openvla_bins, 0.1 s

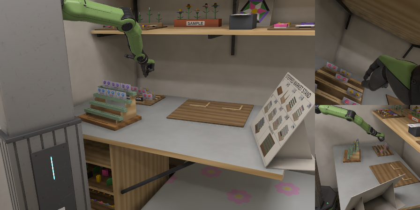R -63 -185 1867, 3 80 60, 49 -53 69, 0, tips 20 37 125, 21 56 125, 6 34 78, -10 33 67. Base. Camera 559, -3 -95 -30

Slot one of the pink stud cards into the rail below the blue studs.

129 136 131 128 128 128 0 128 128 128 128 128 128 128 128 128 128 128 128 128 128 128
